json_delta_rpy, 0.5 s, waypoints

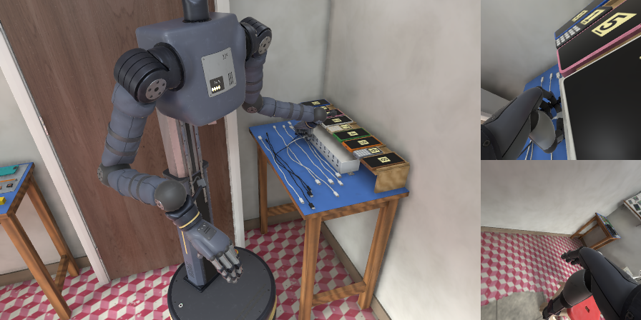R 340 -301 169, 0 0 -100, 99 17 0, 96, tips 15 -12 123, 21 106 124, 4 106 125, -13 107 122, -28 104 102. L 78 620 16, -6 6 -100, 90 -43 -8, 1, tips 16 -36 105, 19 -59 108, 6 -45 63, -10 -42 56, -22 -42 51. Base. Camera 752 -673 830, -55 64 -54, 78 62 -5

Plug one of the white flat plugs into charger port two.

{"right": {"position": {"x": 0.5, "y": 0.9, "z": 0.2}, "rotation": {"roll": -0.1, "pitch": 0.0, "yaw": 0.0}, "thumb": {"thumb_x": 0.0, "thumb_y": 0.1, "thumb_z": 0.0}, "index": {"index_x": 0.0, "index_y": -0.1, "index_z": 0.0}, "middle": {"middle_x": 0.0, "middle_y": -0.1, "middle_z": 0.0}, "ring": {"ring_x": 0.0, "ring_y": -0.1, "ring_z": 0.0}, "little": {"little_x": 0.0, "little_y": -0.1, "little_z": 0.0}}, "left": {"position": {"x": 3.4, "y": 4.4, "z": 0.7}, "rotation": {"roll": -0.6, "pitch": -1.5, "yaw": 1.0}, "grip": 0.00, "thumb": {"thumb_x": 5.0, "thumb_y": -14.0, "thumb_z": -7.0}, "index": {"index_x": 1.9, "index_y": 15.2, "index_z": -9.2}, "middle": {"middle_x": 0.0, "middle_y": 0.8, "middle_z": 0.6}, "ring": {"ring_x": -0.1, "ring_y": -0.6, "ring_z": -0.1}, "little": {"little_x": 0.4, "little_y": 0.0, "little_z": 0.0}}}
